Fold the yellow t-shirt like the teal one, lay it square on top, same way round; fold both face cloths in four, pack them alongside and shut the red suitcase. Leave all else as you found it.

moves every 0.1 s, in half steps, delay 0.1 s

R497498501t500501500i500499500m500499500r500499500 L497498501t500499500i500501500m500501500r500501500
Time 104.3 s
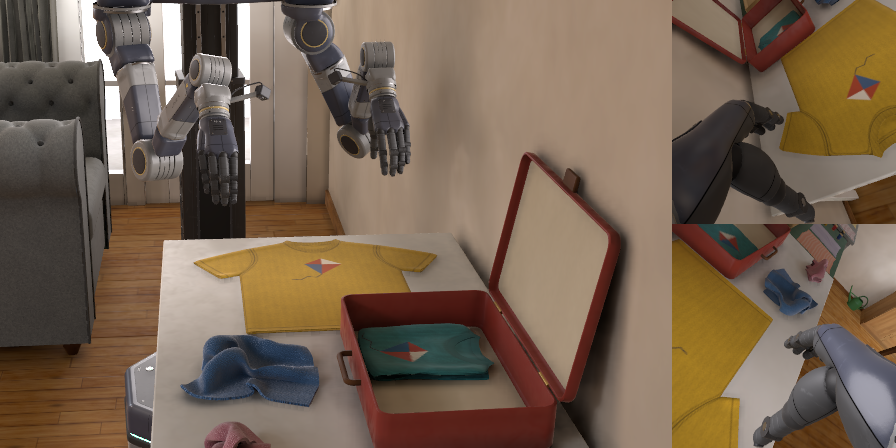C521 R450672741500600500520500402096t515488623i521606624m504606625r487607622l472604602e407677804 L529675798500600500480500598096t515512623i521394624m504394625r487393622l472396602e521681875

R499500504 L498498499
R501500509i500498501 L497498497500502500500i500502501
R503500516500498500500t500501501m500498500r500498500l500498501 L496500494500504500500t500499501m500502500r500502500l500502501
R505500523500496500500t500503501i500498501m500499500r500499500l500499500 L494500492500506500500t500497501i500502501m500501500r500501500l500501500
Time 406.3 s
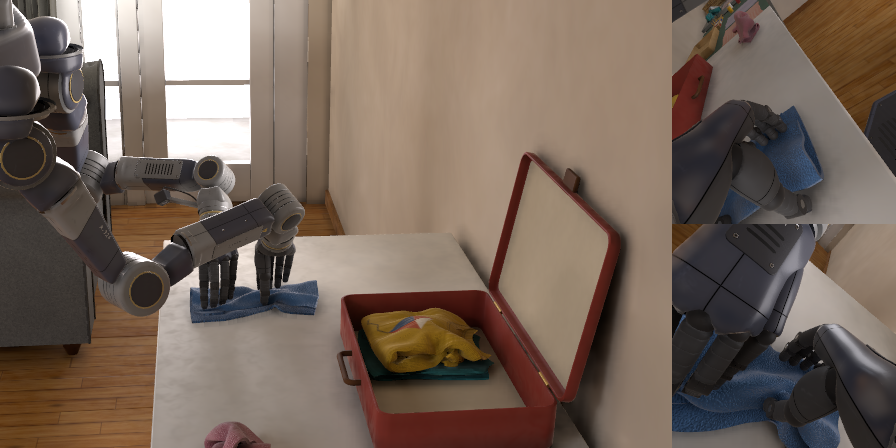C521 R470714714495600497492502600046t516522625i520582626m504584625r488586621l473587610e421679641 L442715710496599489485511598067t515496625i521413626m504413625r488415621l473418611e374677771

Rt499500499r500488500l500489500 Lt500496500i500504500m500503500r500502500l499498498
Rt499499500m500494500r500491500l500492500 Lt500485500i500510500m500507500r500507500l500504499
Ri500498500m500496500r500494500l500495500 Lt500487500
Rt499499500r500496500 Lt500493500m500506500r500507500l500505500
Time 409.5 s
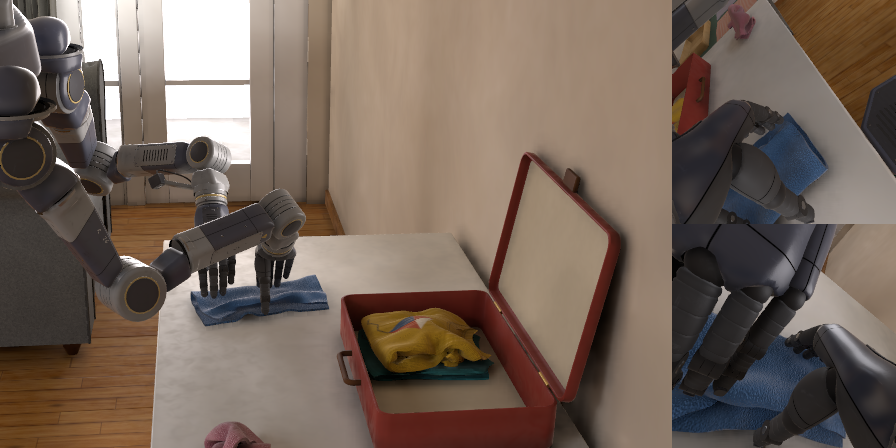C521 R470715711495600500492500600096t515488623i522608623m504607625r488607622l472604602e419680639 L442706710500600500485500599096t515512623i521394624m504393625r487393621l472396602e379673775

Ri500498501
hold
hold
L499498497
hold
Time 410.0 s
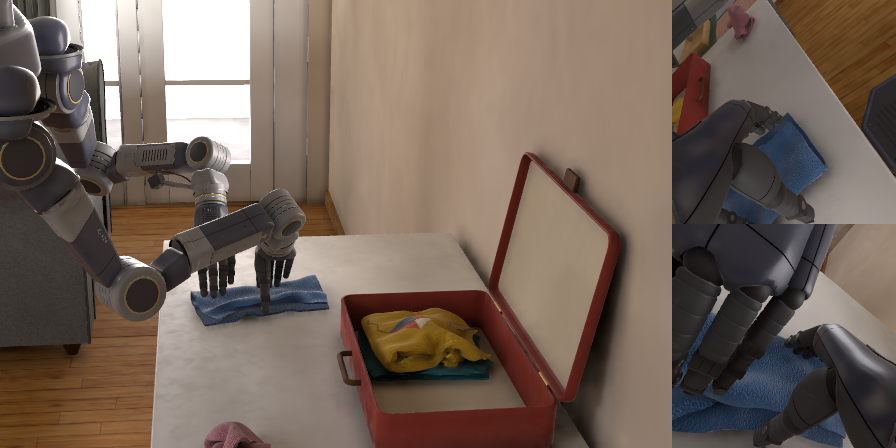C521 R470715711495600500492500600096t515488623i522606624m504606625r488607622l472604602e419680639 L442706710500600500485500599096t515512623i521394624m504393625r487393621l472396602e379673775

hold
hold
hold
hold
hold
hold
hold
Rm501497500
hold
hold
Rm500498501
hold
hold
Rm500498501
hold
Rm500499500
hold
hold
hold
hold
hold
hold
Rm500500501
hold
hold
hold
R498502499
hold
Rm500500499
hold
hold
hold
hold
Rm499500501
hold
hold
Rm500501500
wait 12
Rm500501501
hold
hold
hold
hold
Rm499500500
hold
Rm499500499
hold
hold
hold
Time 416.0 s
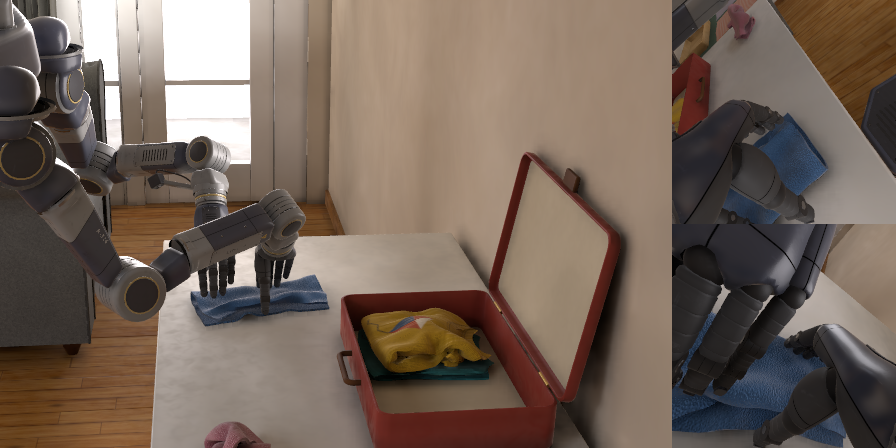C521 R470715711495600500492500600096t515488623i521606624m504606625r488607622l472604602e419680639 L442706710500600500485500599096t515512623i521394624m504393625r487393621l472396602e379673775

hold
hold
Rm500500501
Ri499500500
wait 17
Rm501500499
hold
hold
hold
Ri501500500m500499501
hold
hold
hold
R498492499501500498500 L497492508500496500500
R498484499499502496500 L497486520500492500500
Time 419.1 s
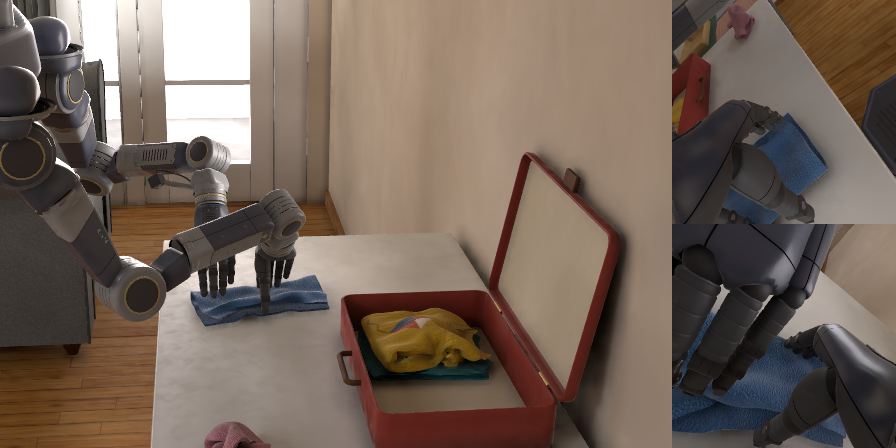C521 R470714711495600500492500600096t515488623i521605625m504606625r488607622l472604602e419681639 L442706711500600500484500599096t515513623i521394624m504393625r487393621l472396602e378673775

R498474499500504494500i500501500 L494478534500490500500
R496468499500506494500t500502501i500499500m500498500r500498500l500499501 L491470544500486500500
R497470497499514496500 L492470552500482500500
R498476499501522498500t500504501i500497501m500496500r500496500l501497501 L491472556500480500500
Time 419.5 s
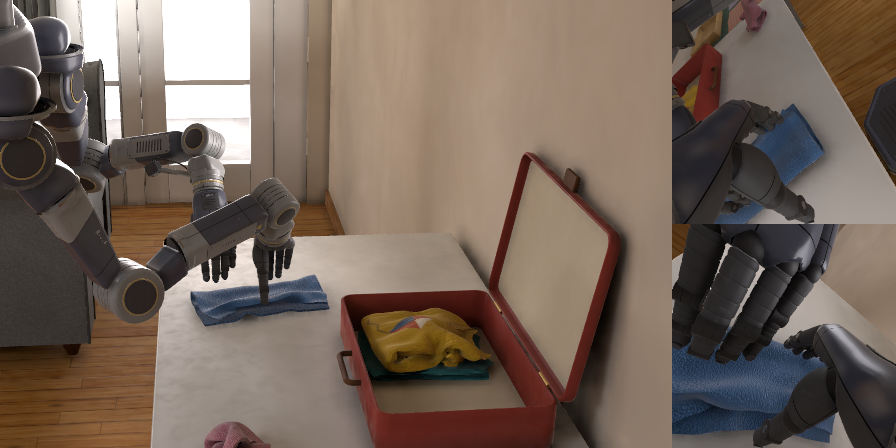C521 R470709711499600500498500600096t515489623i521604625m504604625r488605622l472603603e418681639 L441700720500600499474501596096t515513623i521394624m504393625r487393621l472396602e372672777

R498482499501528498500t500503501 L492472559502480501500
R496484499501530498500i500496501m500496500r500496500l500498501 L493474557502480501500
R497486497500530500500t500504501m500499500 L492476552500482500500e471488511
R497488497500530500500t500511502i499495501m500499500r500496500l499500500 L493480551500482500500
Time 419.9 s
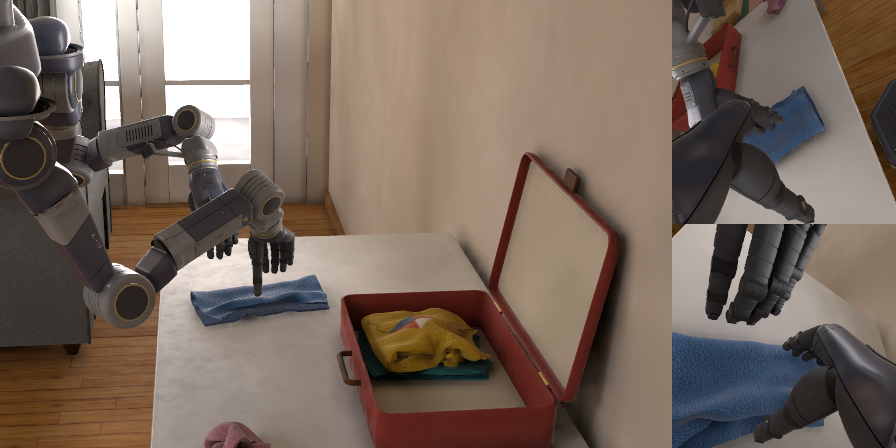C521 R470705711500600500520500598093t515492624i521600626m504601625r488601622l473598606e414684638 L440695733500600500459501591096t515513623i521394624m504393625r487393621l472396602e364670779

R496492499500530500500t500504501i500499500m500499500 L495484545502480501500
R496494499500530500500t500511502i500494501m500495500r500496500l500499501 L494486540502480501500
R497498497500530500500t500498499i500500499m500497500 L494488534500484500500
R496500499500530500500t500499498i500498499m500495500r500496500l500499501 L496490530500488500500
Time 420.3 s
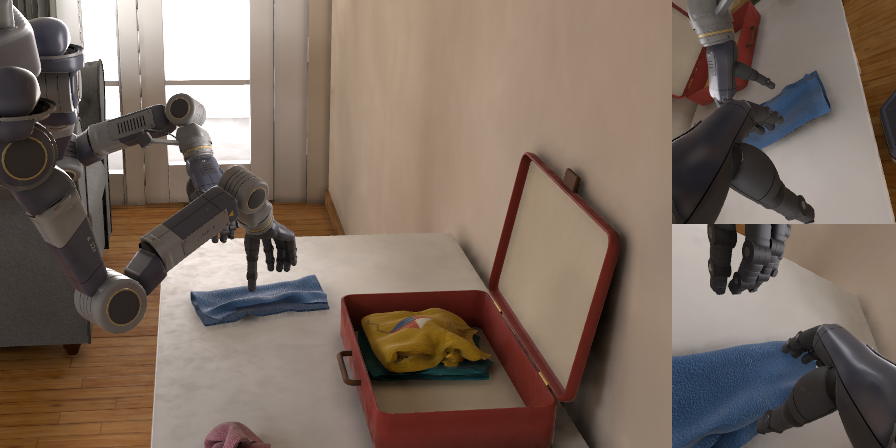C521 R469704711500600500540500592081t515501626i521596626m504598625r488597622l473596607e411685638 L439692742500600500448500585096t515513623i521394624m504393625r487393621l472396602e359669779

R496500499500530500500t500496498i500499499m500496500 L496492528500490500500
R496500499500530500500t500501499i500496500m500495500r500496500l500497501 L497494527500490500500
R496500499502530501500t500504500i500498500m500499500 L496494524500490500500
R496500499502530501500t500513501i500494501m500497500r500497500l499499500 L497494522502490501500
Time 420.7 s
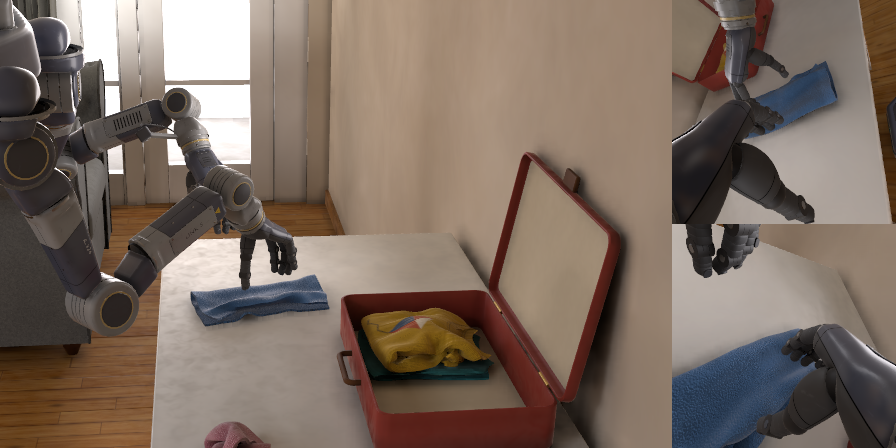C521 R469705711499600501562500578078t515500624i521593626m504593625r488592622l473591609e407687638 L439690749500600499440501580096t515513623i521394624m504393625r487393621l472396602e356669778

R496500499500530500500t500503500i500498500m500497500r500498500l499501500 L497496520502490501500
R496502499500530500500t500507500i500496500r500497500l499501500 L495496520500488500500
R496502499500530500500t501516499i500491500m500494500r500497500 L496496518500488500500
R497502497500530500500t500502500i500497500m500496500r500496500l500498500 L497496516500490500500
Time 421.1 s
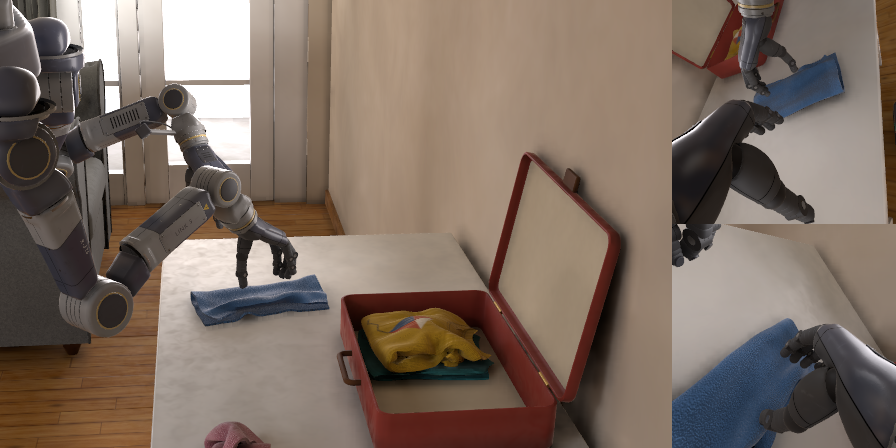C521 R468705711499600501579500562063t515511625i521587626m504589625r488589622l472590609e405687638 L438690754500600500434500575096t515513623i521394624m504393625r487393621l472396602e353669778

R496504499502530501500t500501500i500499500 L498496518500490500500e491494501
R496508499502528501500t499493500i500501500m499498500r500497500l500498500 L497498516500492500500e489494500
R497514497502526501500 L495500513502494501500
R497518497502524501500t500498500i500499500m500498500l500499500 L498500512501494498500
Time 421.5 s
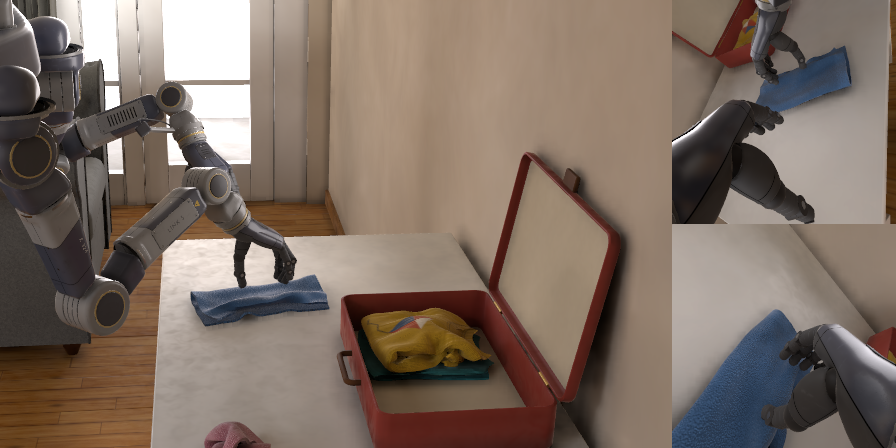C521 R468707711499600502590500543061t515510625i521585626m504585625r488586622l472588609e403687639 L438689758499600500429500571096t515513623i521394624m504393625r487393621l472396602e352668778

R499516497502518501500t500504500m500499500 L499498508501496498500
R499512497500512500500t500500499 L499498504500498500500
Rt500503500m500499500
R498502499t500498500
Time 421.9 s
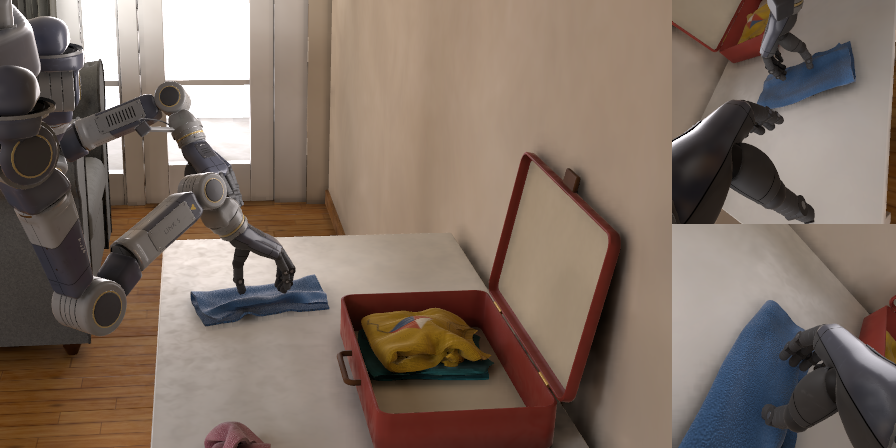C521 R468710711499600503594500534059t515511624i521585626m504585625r488585622l473587609e403688639 L438689759500600500428500569096t515513623i521394624m504393625r487393621l472396602e351668777

hold
hold
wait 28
R498500499
R498504499
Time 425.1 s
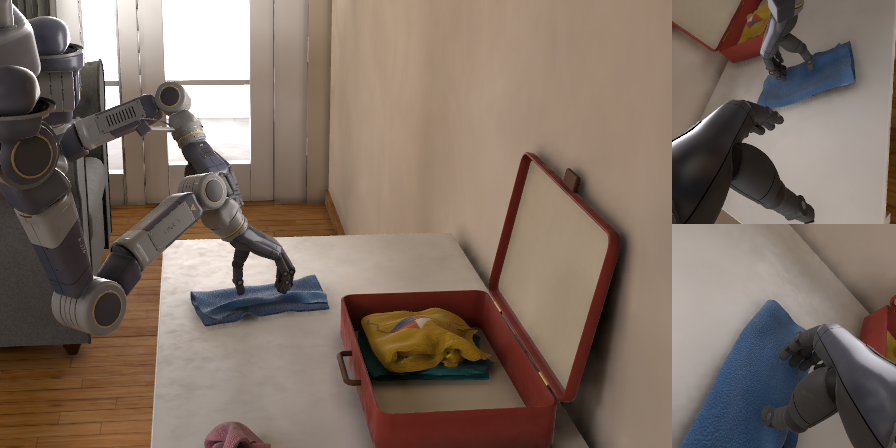C521 R468710711499600503594500534060t515510625i521585626m504584625r488585622l473587609e403688639 L438689759500600500428500569096t515513623i521394624m504393625r487393621l472396602e351668777

R498506499
R496510499
R498512499501500498500
R498514499
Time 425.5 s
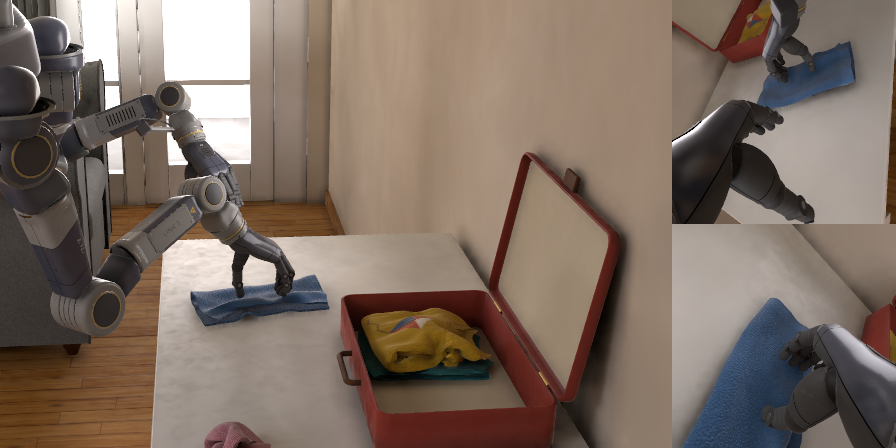C521 R468712711499600503594500534060t515510625i521585626m504584625r488585622l473587609e402688639 L438689759500600500428500569096t515513623i521394624m504393625r487393621l472396602e351668777

R498512499501500498500m500501500
R498510499
R498508499
R498506499
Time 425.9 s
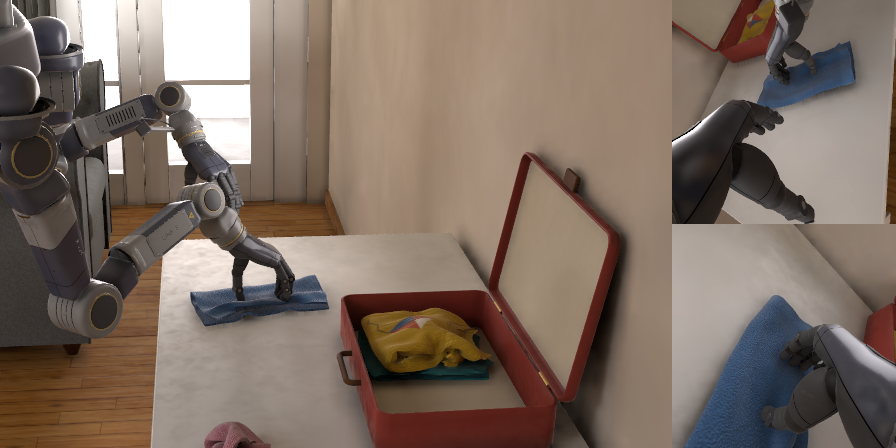C521 R468715711500600503594499534060t515510625i521585626m504584625r488585622l473587609e401688638 L438689759500600500428500569096t515513623i521394624m504393625r487393621l472396602e351668777

hold
R498504499502500501500i500499499
hold
Rt501500500
Rr499499500
